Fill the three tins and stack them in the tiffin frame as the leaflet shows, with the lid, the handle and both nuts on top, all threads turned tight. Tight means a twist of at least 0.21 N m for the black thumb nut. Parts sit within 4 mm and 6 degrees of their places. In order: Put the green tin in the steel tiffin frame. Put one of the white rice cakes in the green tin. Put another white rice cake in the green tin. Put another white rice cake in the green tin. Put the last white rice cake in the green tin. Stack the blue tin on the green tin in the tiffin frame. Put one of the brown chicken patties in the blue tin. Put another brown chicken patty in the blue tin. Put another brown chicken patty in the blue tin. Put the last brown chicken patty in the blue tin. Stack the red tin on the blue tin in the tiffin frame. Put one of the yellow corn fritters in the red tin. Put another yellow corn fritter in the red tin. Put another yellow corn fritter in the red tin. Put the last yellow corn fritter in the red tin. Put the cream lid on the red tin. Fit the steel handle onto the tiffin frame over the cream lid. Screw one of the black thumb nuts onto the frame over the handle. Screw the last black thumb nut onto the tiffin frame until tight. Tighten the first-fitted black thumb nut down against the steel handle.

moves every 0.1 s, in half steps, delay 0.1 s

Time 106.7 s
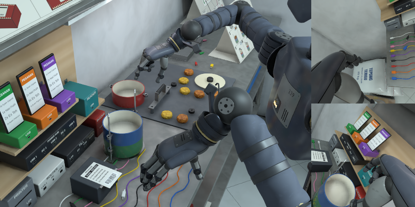C534 R494668541471595486413468462044t515506624i515587625m506544574r490540566l479539560e588637613 L506651401500600500600500507096t515512623i521394624m504394625r487393622l472396602e570646345

R535488538501468484500t500508500i500496500m500500499r500500499l500500499
R535498538501466484500t500501500i500499500m500500501r499500500l500499500
R537510540501466484500t500505500i500493500m500500499r500500499l500500499
R537522540501468487500t500498500i500501500m500500501r500500501l501500500
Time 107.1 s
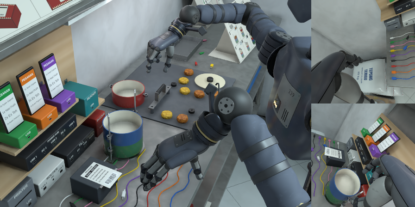C534 R503666549485597481422477441038t515511624i515584625m506544574r490540566l478539560e596639614 L506651400500600500600500507096t515512623i521394624m504394625r487393622l472396602e570646345

R538534538501468487500
R538546538503468486500
R537558537504468484500
R534570537504468484500
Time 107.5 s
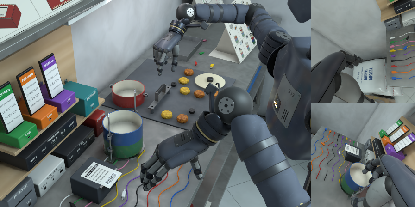C534 R512674558499598481437485424039t515510624i515585625m506544575r490540566l479539559e599640614 L506651401500600500600500507096t515512623i521394624m504394625r487393622l472396602e570646345

R534580537504468487500
R535586535504470487500e496504499
R534588534506472489500e489504497
R530590530504474490500e480502497
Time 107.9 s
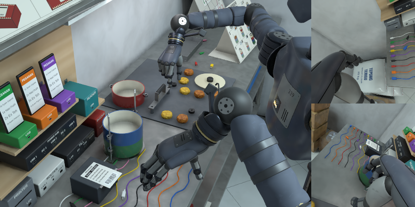C534 R520692566513598485455493411040t515509624i515585625m506544575r490540566l479539559e597640614 L506651401500600500600500507096t515512623i521394624m504394625r487393622l472396602e569646345

R527592527504476490500
R525586526506478492500
R521574521504482493500
R516560516503488494500
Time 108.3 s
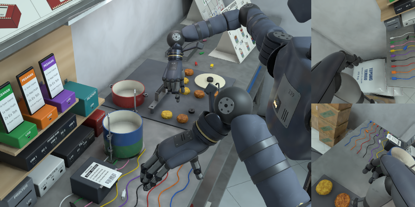C534 R526711572522597491471498404040t515509624i515585625m506544575r490540566l479539559e591640613 L506651401500600500600500507096t515512623i521394624m504394625r487393622l472396602e570646345

R513548513503490497500
R508532509503492497500
hold
hold
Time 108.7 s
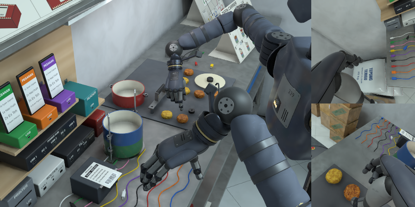C534 R529720575526596494478500403040t515509624i515585625m506544575r490540566l479539559e588640613 L506651401500600500600500507096t515512623i521394624m504394625r487393622l472396602e570646345

hold
hold
R500510500
R501524499
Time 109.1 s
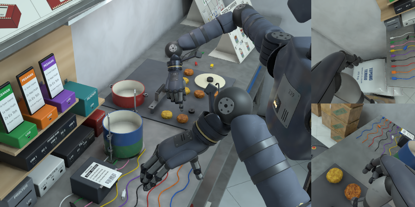C534 R529720574526597495477500403040t515509624i515585625m506544575r490540566l479539559e587640613 L506651401500600500600500507096t515512623i521394624m504394625r487393622l472396602e570646345

R501542499499500501500
R501556499t500502500i500497500
R501562499t500504500i500495500m500500498r500500499l500500499
R500556500501502501500t500502500i500498500m500500499l499500500
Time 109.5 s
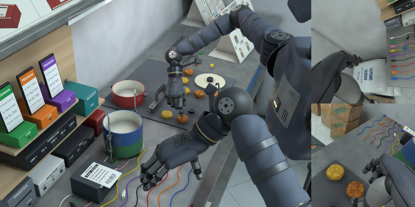C534 R529731574525597494477500403038t515510624i515583625m506544575r490540566l479539559e582642612 L506651401500600500600500507096t515512623i521394624m504394625r487393622l472396602e570646345

R501542499t500504500i500497500l500500499
R501526499t499500500i500501500m500500501l500500501
R500512500t500499500r500500501
hold
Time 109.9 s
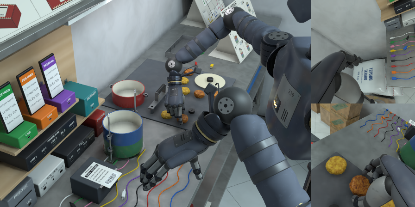C534 R529739574525597494477500403034t515513624i515581625m506544574r490540566l479539559e579643611 L506651401500600500600500507096t515512623i521394624m504394625r487393622l472396602e570646345

Rt500499500
Rt500504500i500496500
Rt500505500i500495500
Ri500495500
